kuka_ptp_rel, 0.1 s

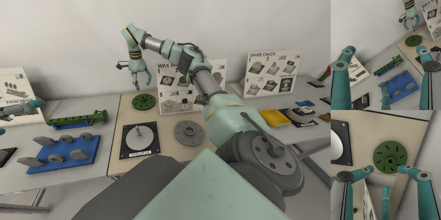R joints 96 35 -83 64 -135 127 -144, 611 -296 162, 0 1 -100, 61 -79 -1, 61, tips 0 -39 147, 33 19 146, -33 19 146. L joints 93 58 -58 140 -134 78 -59, 466 124 349, 73 -56 -40, -61 -79 0, 142, tips 0 82 147, 71 -41 147, -71 -41 147. Torso joints 302. Base. Head -40 46. Camera 88 -51 518, 54 -45 -72, -64 -77 0

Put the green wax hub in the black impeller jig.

R: PTP_REL {A1 -2.25, A2 0.01, A3 1.37, A4 0.26, A5 -0.87, A6 -1.34, A7 0.80}
R: GRIP(61.7)
L: PTP_REL {A1 -0.10, A2 0.04, A3 -0.01, A4 0.09, A5 -0.10, A6 -0.05, A7 0.06}
